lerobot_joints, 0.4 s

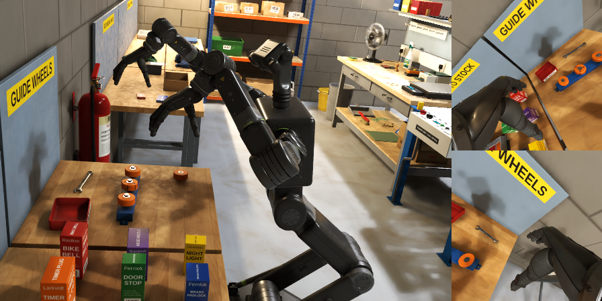R joints 122 31 -76 82 -101 96 -131, 567 -148 351, 0 0 -100, 100 0 0, 96, tips 15 -12 123, 21 106 124, 4 106 125, -13 107 122, -28 104 102. L joints 136 71 -78 114 96 -102 44, 390 321 342, -1 0 -100, -100 0 1, 96, tips 15 12 123, 21 -106 124, 4 -106 125, -13 -107 122, -28 -104 102. Torso joints 214. Base. Camera 363 1567 782, -9 -93 -36, -99 6 10
{"right_j1.pos": 122.1, "right_j2.pos": 31.2, "right_j3.pos": -76.0, "right_j4.pos": 81.7, "right_j5.pos": -101.2, "right_j6.pos": 96.1, "right_j7.pos": -131.5, "right_grip.pos": 100, "right_thumb_x.pos": 14.9, "right_thumb_y.pos": -12.0, "right_thumb_z.pos": 123.1, "right_index_x.pos": 21.1, "right_index_y.pos": 105.6, "right_index_z.pos": 124.2, "right_middle_x.pos": 3.9, "right_middle_y.pos": 106.3, "right_middle_z.pos": 125.3, "right_ring_x.pos": -12.6, "right_ring_y.pos": 106.7, "right_ring_z.pos": 121.6, "right_little_x.pos": -28.2, "right_little_y.pos": 104.4, "right_little_z.pos": 102.2, "left_j1.pos": 135.8, "left_j2.pos": 70.7, "left_j3.pos": -78.4, "left_j4.pos": 114.1, "left_j5.pos": 96.2, "left_j6.pos": -102.1, "left_j7.pos": 43.9, "left_grip.pos": 100, "left_thumb_x.pos": 15.0, "left_thumb_y.pos": 12.0, "left_thumb_z.pos": 123.1, "left_index_x.pos": 21.1, "left_index_y.pos": -105.7, "left_index_z.pos": 124.2, "left_middle_x.pos": 4.0, "left_middle_y.pos": -106.2, "left_middle_z.pos": 125.3, "left_ring_x.pos": -12.5, "left_ring_y.pos": -106.9, "left_ring_z.pos": 121.5, "left_little_x.pos": -28.1, "left_little_y.pos": -104.4, "left_little_z.pos": 102.2, "t1.pos": 214.0, "forward.pos": 0.0, "left.pos": 0.0, "turn_left.pos": 0.0}

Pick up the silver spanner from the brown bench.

{"right_j1.pos": 122.3, "right_j2.pos": 31.7, "right_j3.pos": -75.8, "right_j4.pos": 82.5, "right_j5.pos": -101.0, "right_j6.pos": 96.3, "right_j7.pos": -131.1, "right_grip.pos": 100, "right_thumb_x.pos": 14.9, "right_thumb_y.pos": -12.0, "right_thumb_z.pos": 123.1, "right_index_x.pos": 21.1, "right_index_y.pos": 105.6, "right_index_z.pos": 124.3, "right_middle_x.pos": 3.9, "right_middle_y.pos": 106.3, "right_middle_z.pos": 125.3, "right_ring_x.pos": -12.6, "right_ring_y.pos": 106.7, "right_ring_z.pos": 121.6, "right_little_x.pos": -28.2, "right_little_y.pos": 104.3, "right_little_z.pos": 102.2, "left_j1.pos": 136.2, "left_j2.pos": 70.9, "left_j3.pos": -78.2, "left_j4.pos": 114.6, "left_j5.pos": 96.5, "left_j6.pos": -102.4, "left_j7.pos": 44.2, "left_grip.pos": 100, "left_thumb_x.pos": 15.0, "left_thumb_y.pos": 12.0, "left_thumb_z.pos": 123.1, "left_index_x.pos": 21.1, "left_index_y.pos": -105.7, "left_index_z.pos": 124.2, "left_middle_x.pos": 4.0, "left_middle_y.pos": -106.2, "left_middle_z.pos": 125.3, "left_ring_x.pos": -12.5, "left_ring_y.pos": -106.9, "left_ring_z.pos": 121.5, "left_little_x.pos": -28.1, "left_little_y.pos": -104.4, "left_little_z.pos": 102.2, "t1.pos": 214.1, "forward.pos": 52.9, "left.pos": 9.8, "turn_left.pos": 2.3}
